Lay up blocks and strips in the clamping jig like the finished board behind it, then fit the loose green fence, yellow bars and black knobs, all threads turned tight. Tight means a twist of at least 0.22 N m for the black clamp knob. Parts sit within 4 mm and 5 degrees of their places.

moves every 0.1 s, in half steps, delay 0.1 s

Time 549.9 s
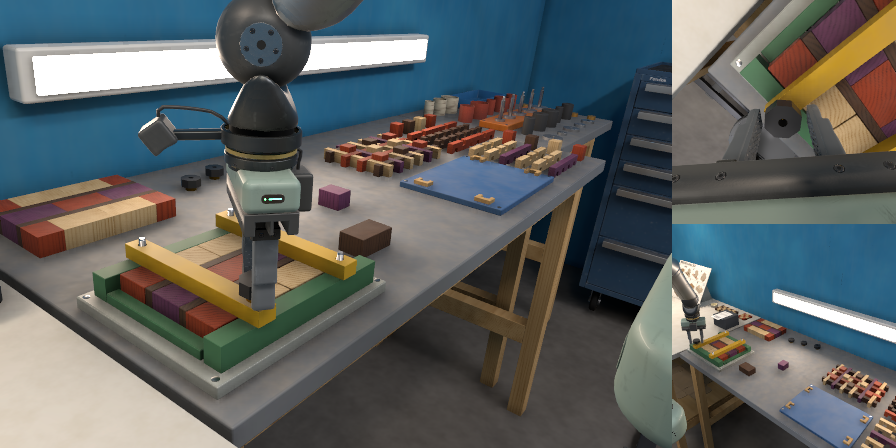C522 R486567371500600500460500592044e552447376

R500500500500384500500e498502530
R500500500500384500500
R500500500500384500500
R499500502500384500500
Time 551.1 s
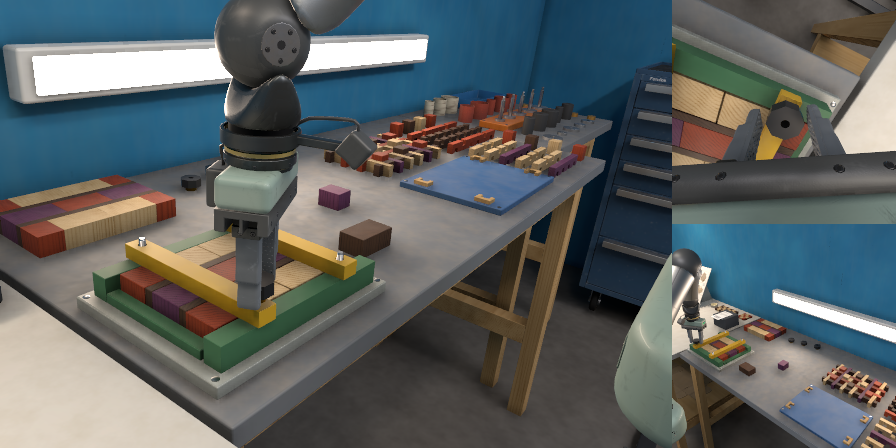C522 R485567371500600500496500400044e550453403

R502500501500490500460
R501500498500500500460
R499500502500502500467
hold
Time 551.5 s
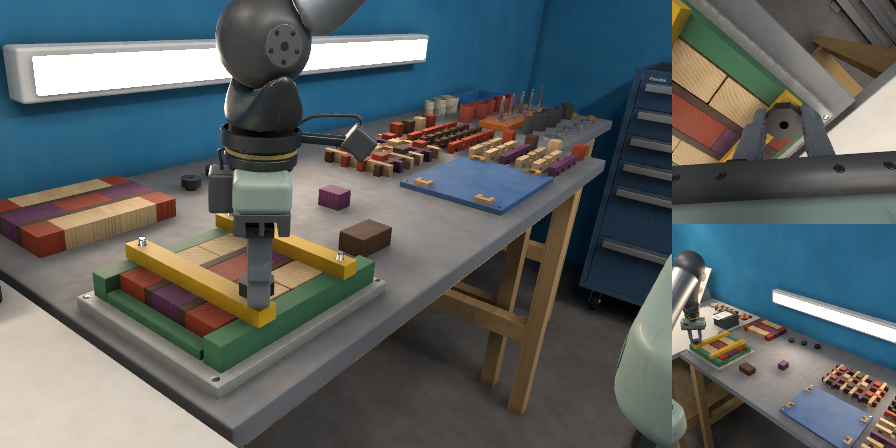C522 R486567371500600500515500401032e550454404

R499500502500528500500
R499500502500574500500
R499500502500608500500e503480457
R499500502500618500500
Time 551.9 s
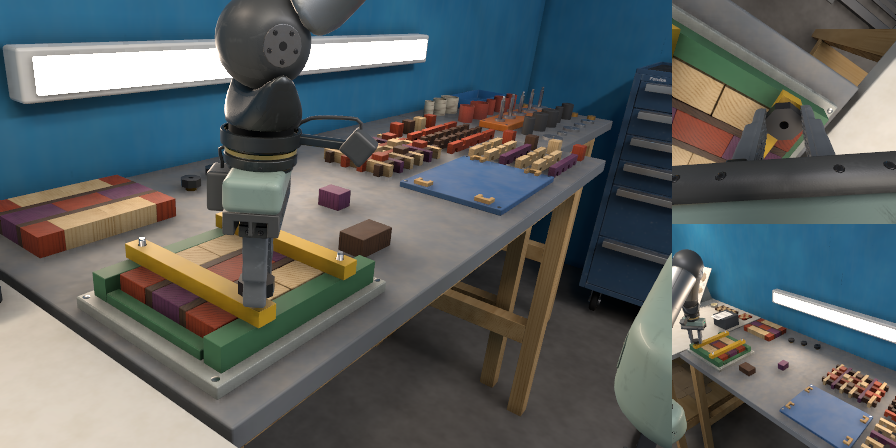C522 R486567371500600500499500400032e550453402

R499500502500618500500
R501500503500618500500
R501500503500618500500
R501500503500618500500
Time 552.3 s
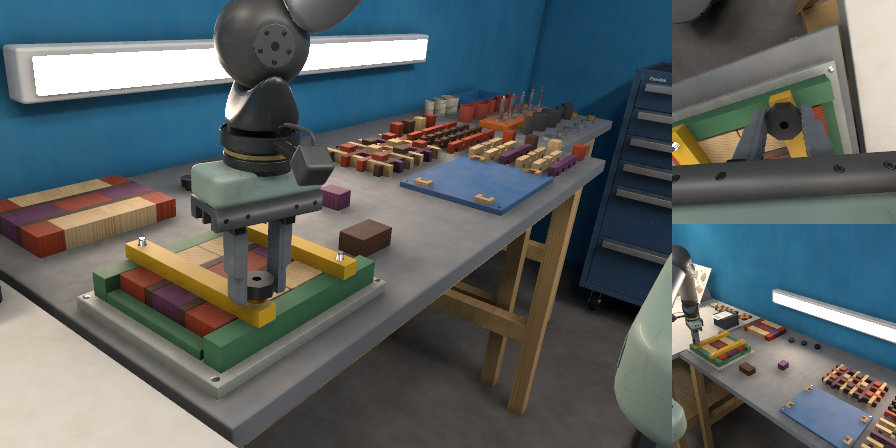C522 R485567371500600500416500446032e551449392

R501500503500618500500
R503500504500618500500
R503500504500618500500
R503498504500618500500
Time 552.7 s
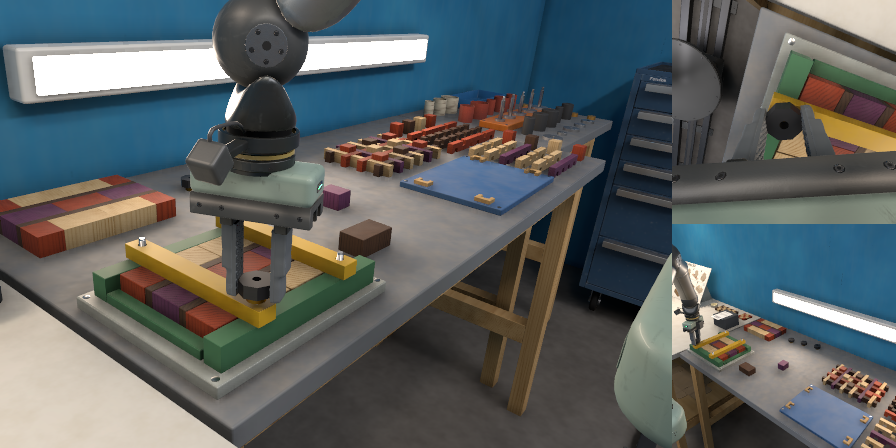C522 R485567371500600500402500522032e551448384

R503498504500618500500
R503498504500618500500e505496453
R505498504500618500500
R505498503500618500500
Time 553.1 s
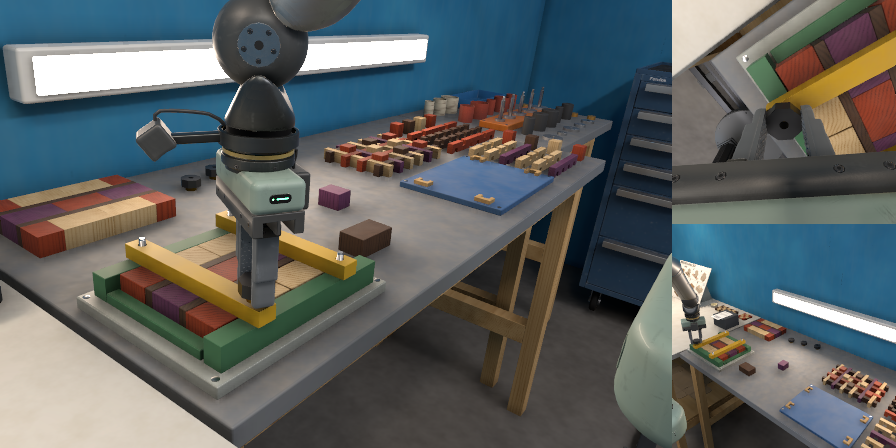C522 R485567371500600500466500594032e552447375

R505498503500618500500
R504498502501618498500
R504498502500618500500
R504498500500618500500
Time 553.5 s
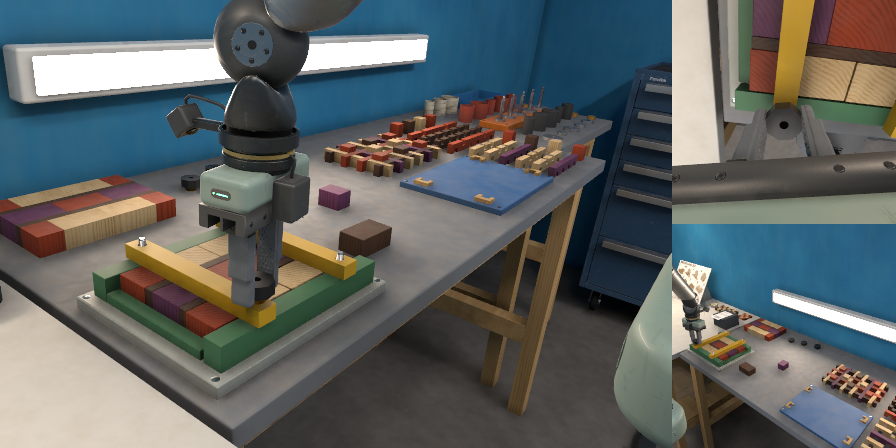C522 R485567371500600500553500585032e552447366

R504498500500618500500
R504498500500618500500
R503498499500618500500
R503498499500618500500
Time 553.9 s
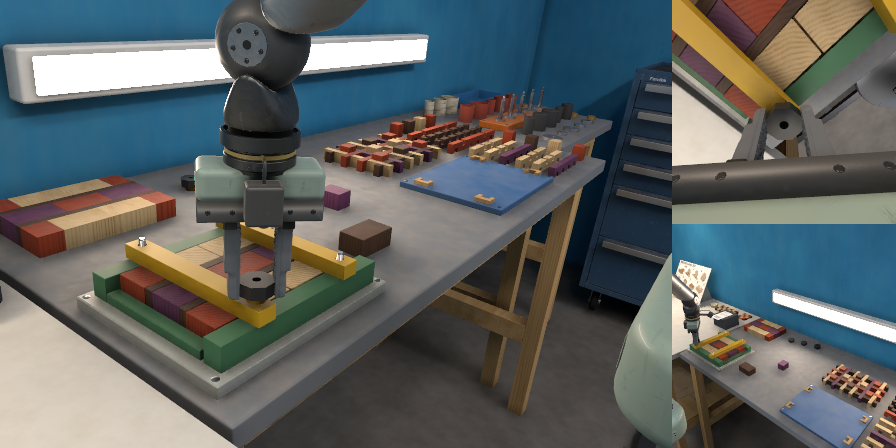C522 R485567371499600500599501512032e552449358

R503498499500618500500
R502498501500618500500e501518452
R500498500500618500500
R500498500500616500500
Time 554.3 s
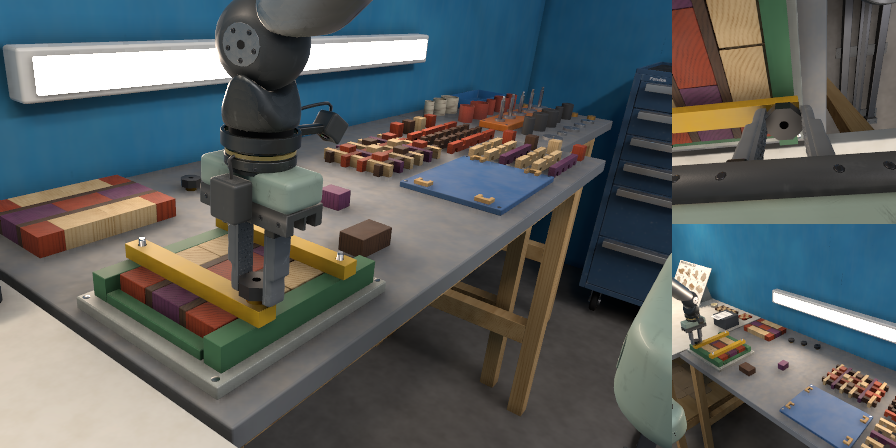C522 R486567371500600500571500429032e553452348

R500498500500590500500
R500498500500542500500
R499498502499510502500
hold
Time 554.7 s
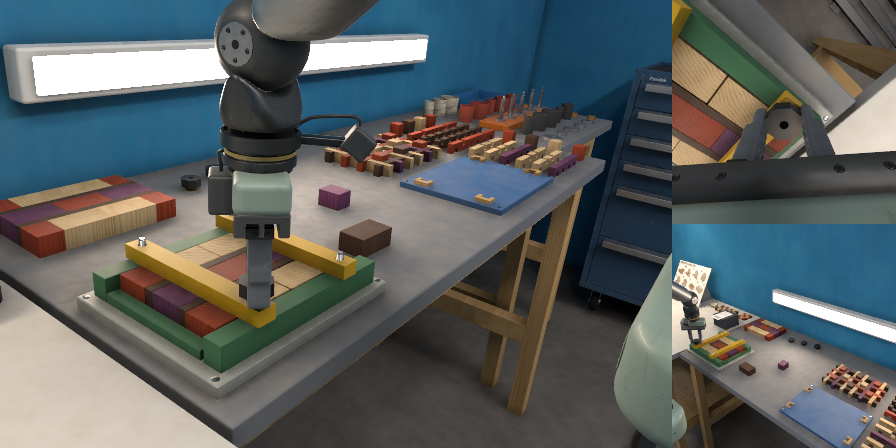C522 R486567371500600500515500401032e553455341

hold
R499498502500500500512
hold
hold
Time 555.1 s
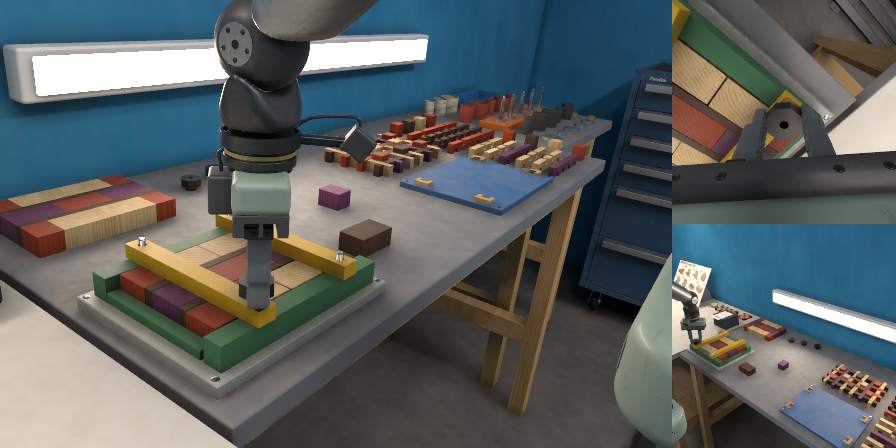C522 R485567371500600501514501401045e553455341

R501500498
R501500498499472502500
R501500498500424500500
R501500503500394500500
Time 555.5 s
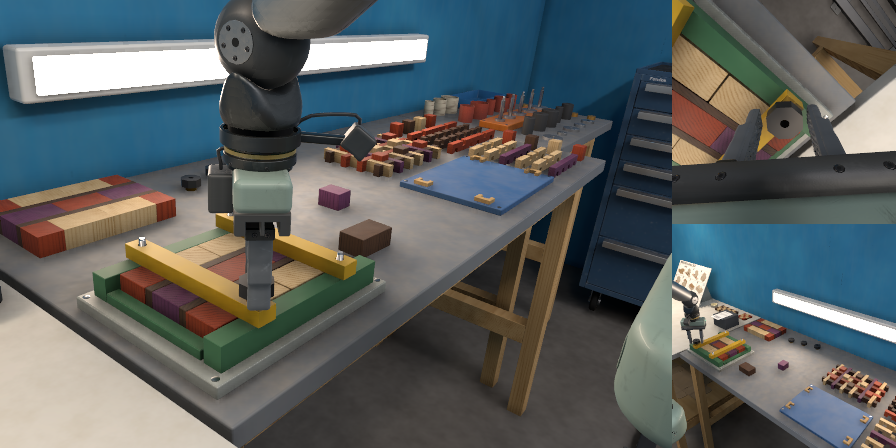C522 R486567371500600500523500403044e553454342

R499500502500386500500
R500500500500384500500
R499498497500384500500
R500498500500384500500e498488535
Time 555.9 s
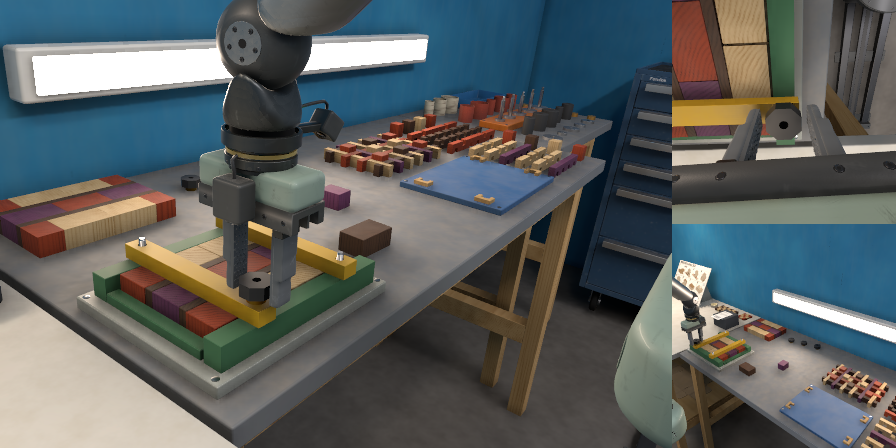C522 R486567371500600500588500453044e553450352

R500500500500382500500
R500502500500384500500
R499500502501384498500
R500498500501384498500
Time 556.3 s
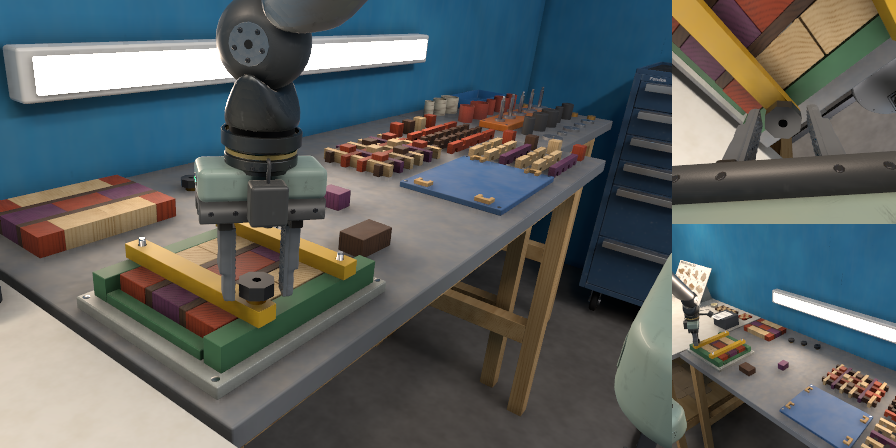C522 R486567371499600500592500540044e552448360

R500500500500384500500
R502500501500384500500
R500500500500384500500
R500500500500382500500
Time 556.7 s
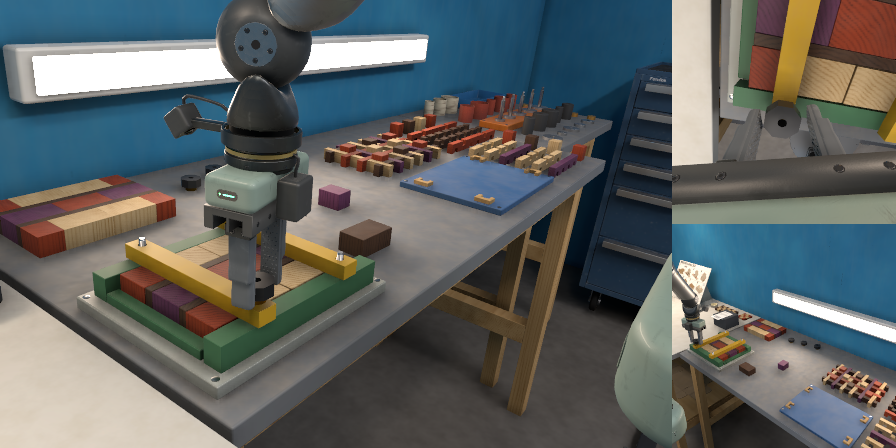C522 R486567371500600500526500597044e552447369

R500500500500384500500
R500500500501384498500
R500500500501384498500
R500500500500384500500e499504533
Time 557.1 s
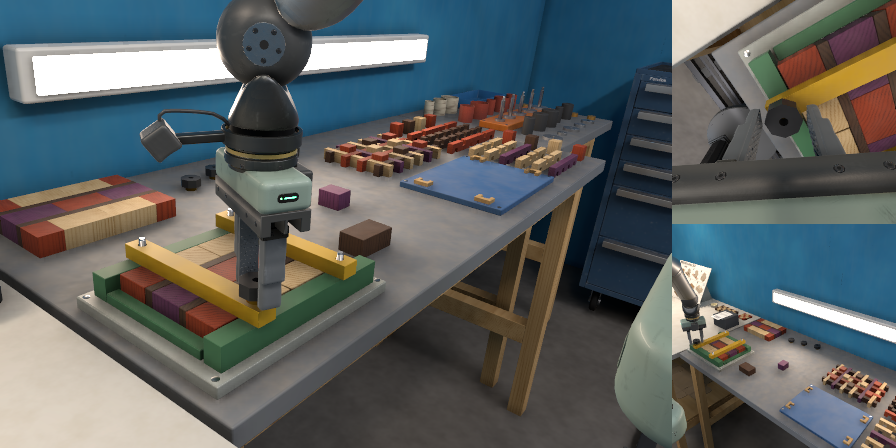C522 R486567371500600500440500580044e552447378

R500500500500384500500
R500500500500384500500
R500500500500384500500
R502500501500384500500
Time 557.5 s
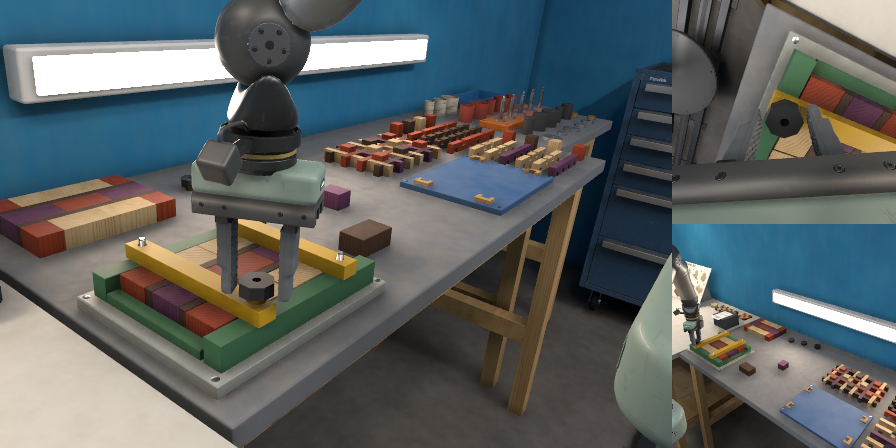C522 R485567371500600500400500504044e552448386

R500502500500384500500
R500500500500384500500
R500500500500384500500
R500500500500384500500
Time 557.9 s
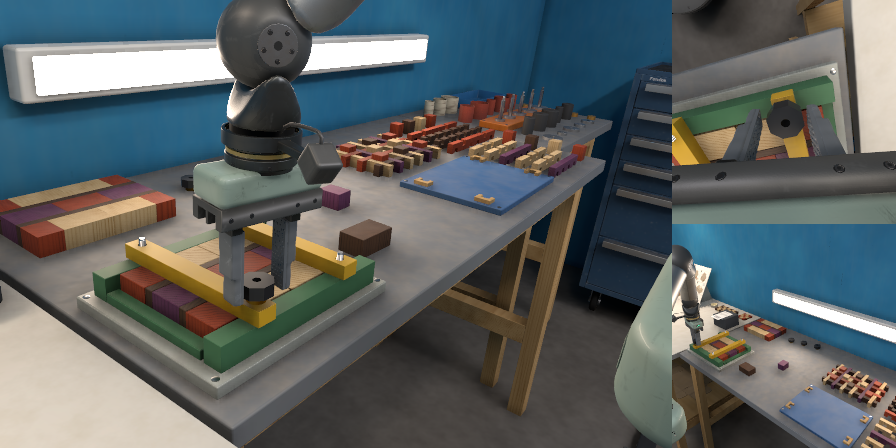C522 R486567371500600500435500424044e551450396

R500500500500384500500e496516536
R500500500500410500500
R500500500500458500500
R500502500500490500460
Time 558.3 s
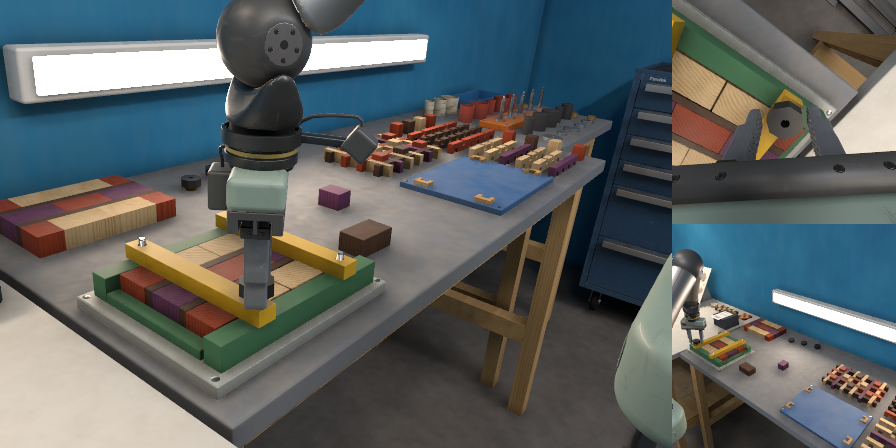C522 R486567371500600500511500401044e550453404

R500500500500500500460
R500500500500502500460
hold
R499500502500528500500
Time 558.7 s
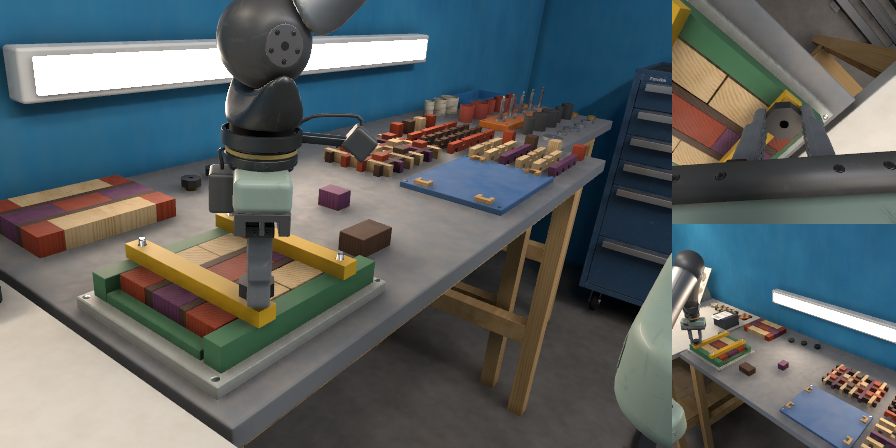C522 R486567371499600500515500401032e550454404

R499500502500576500500
R499500502500608500500
R499500502500616500500
R501500503500618500500
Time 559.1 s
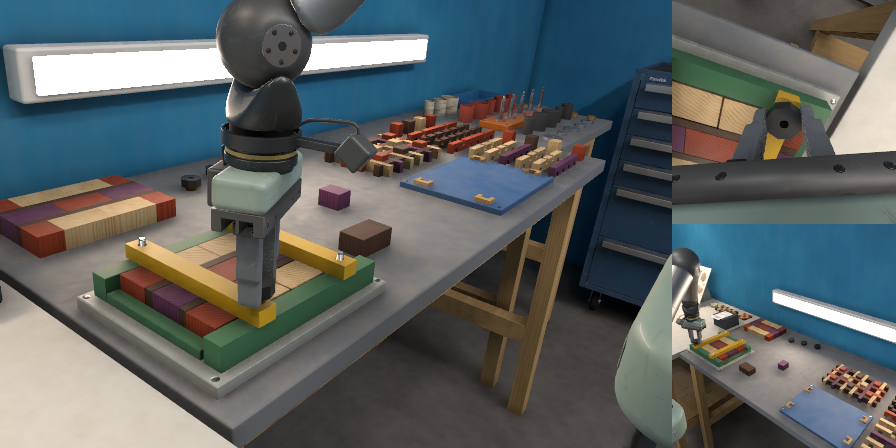C522 R486567371500600500478500402032e551451399

R501500503500618500500
R501500503500618500500
R501500503500618500500
R501500503500618500500
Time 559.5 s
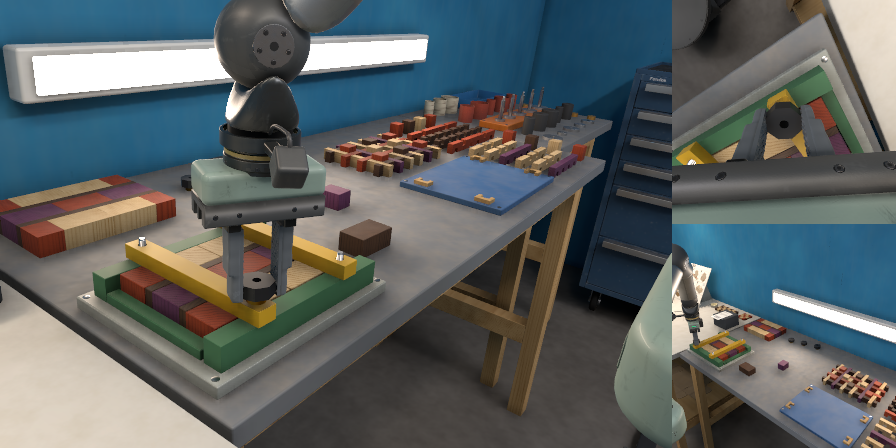C522 R485567371500600500406500466032e551449390

R503500504499620502500
R503500504499618502500
R503500504500618500500e504494455
R503498504500618500500
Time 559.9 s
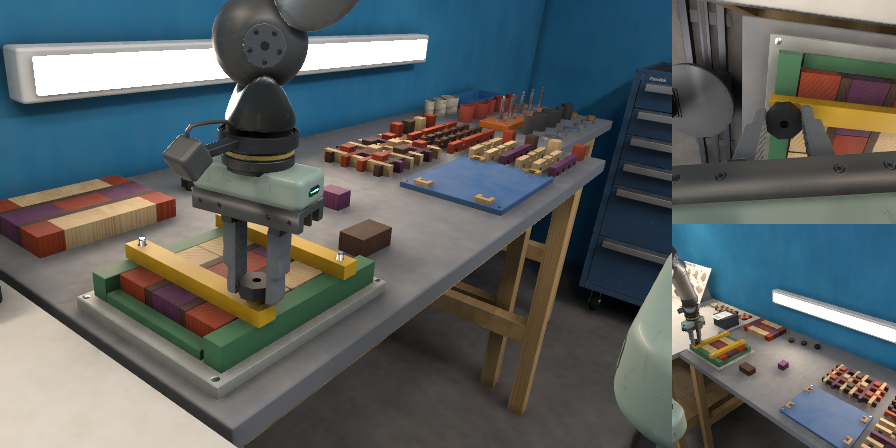C522 R485567371500600500415500553032e551447382

R503498504500618500500
R503498504500618500500
R504498502500618500500
R504498502502618501500
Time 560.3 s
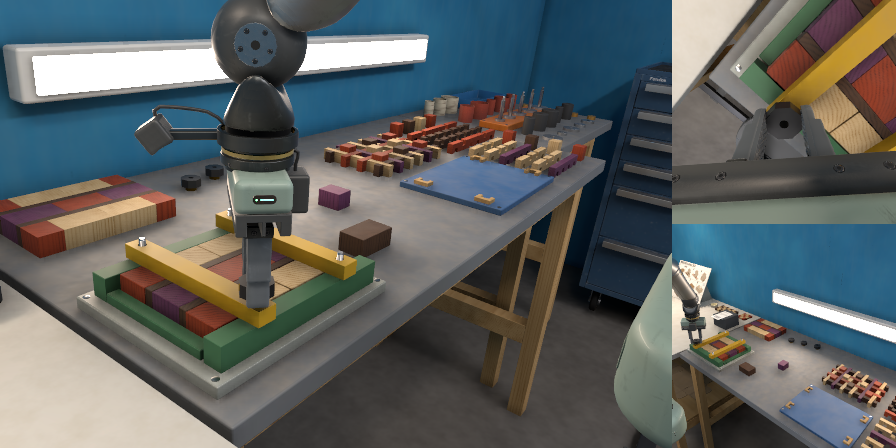C522 R485567371500600500488500599032e552447373

R504498502502618501500
R504498502500618500500
R504498502500618500500
R504498500502618501500
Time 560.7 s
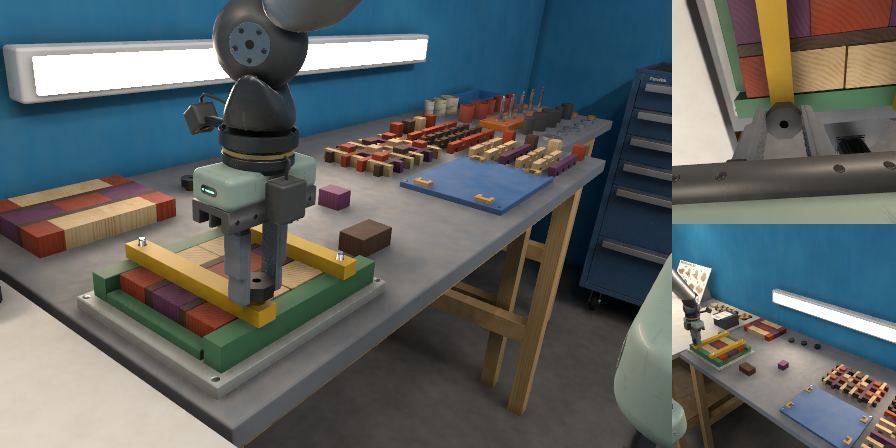C522 R485567371500600500570500571032e552448365

R504498500500618500500e502510450
R503498499500618500500
R503498499500618500500
R503498499500618500500
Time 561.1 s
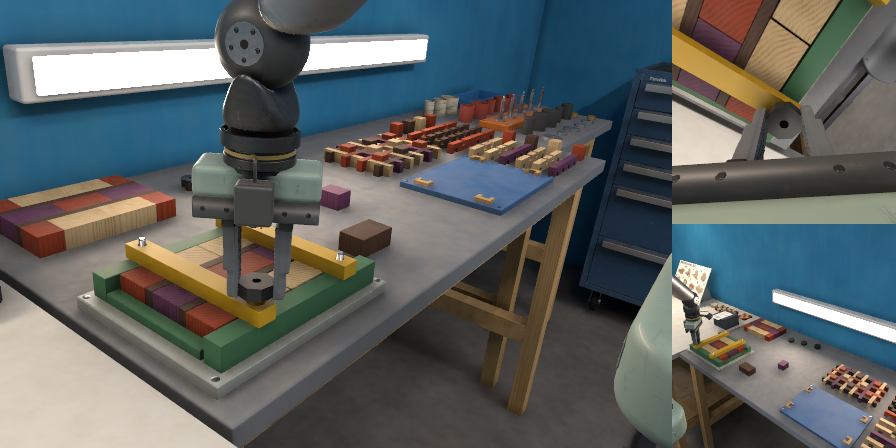C522 R485567371500600500599500489032e552450355

R502498501500618500500
R502498501500618500500
R500498500500616500500
R500498500500590500500
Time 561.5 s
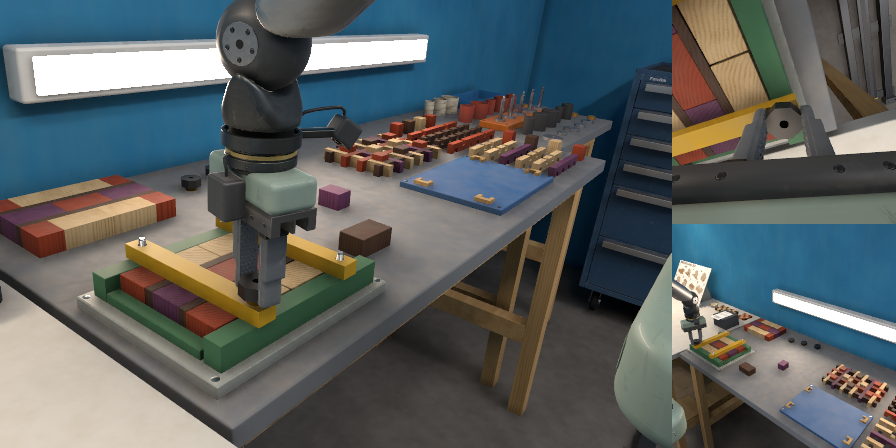C522 R486567371500600500553500415032e553453346

R500498500500542500500
hold
hold
R499498502500500500512
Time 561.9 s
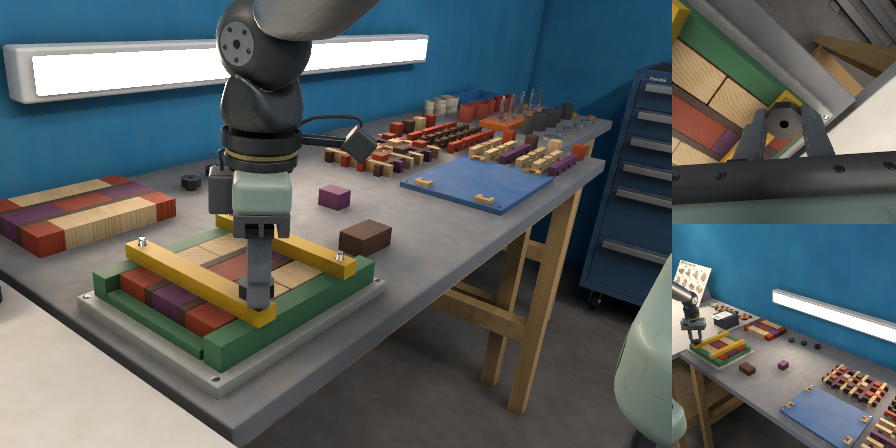C522 R486567371500600500515500401032e553455341

hold
hold
hold
R501500498500492500500
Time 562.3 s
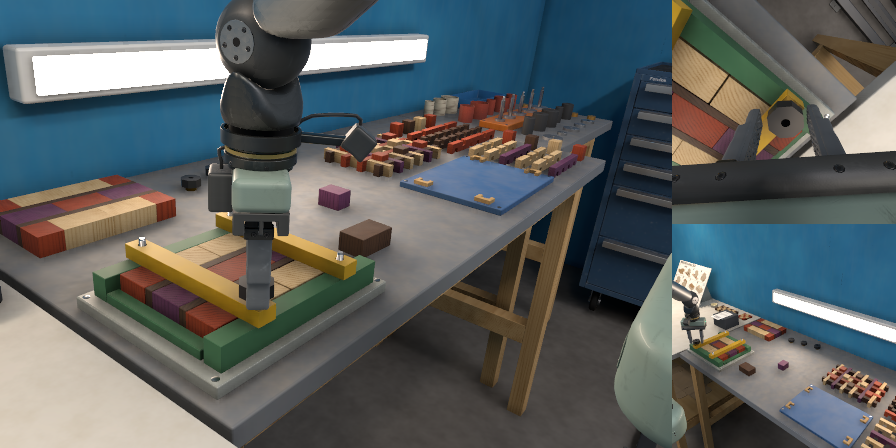C522 R485567371500600500515500401044e553455341

R501500498500450500500
R502500501500406500500
R501500503500386500500
R500500500500384500500
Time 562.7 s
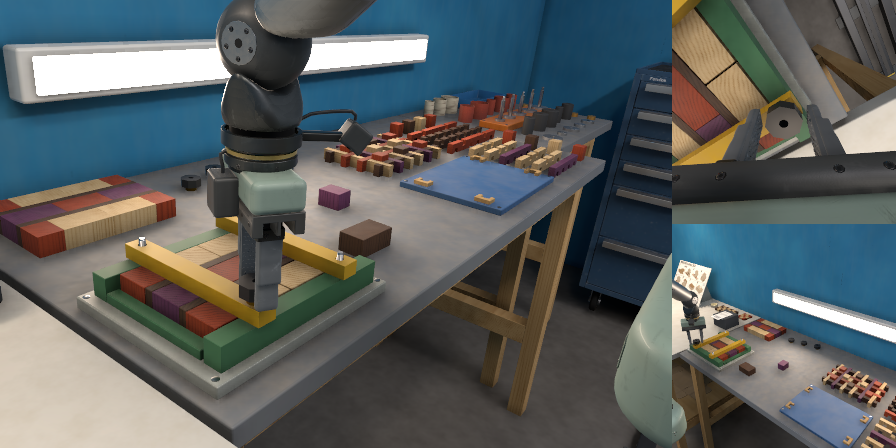C522 R486567371500600500550500413044e553453345

R498498499501384498500
R500498500500384500500
R500500500500384500500e500490536
R500500500500384500500
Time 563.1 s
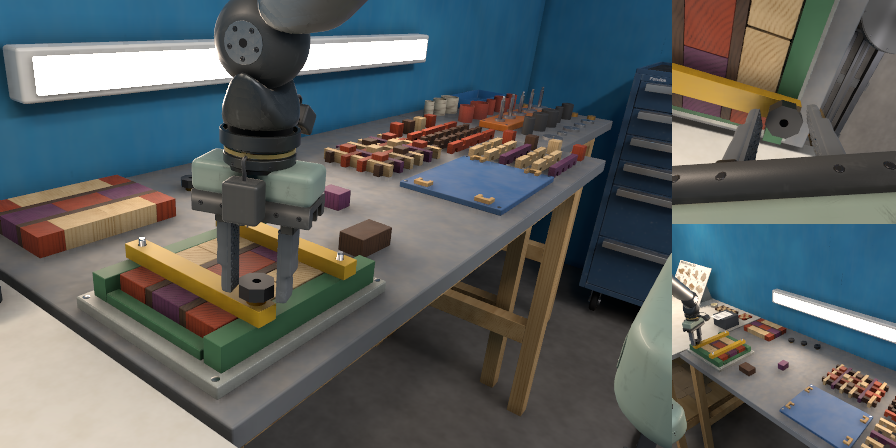C522 R485567371500600500599500485044e553449355

R498500499500382500500
R502500501500382500500
R502500501501384498500
R500500500500384500500
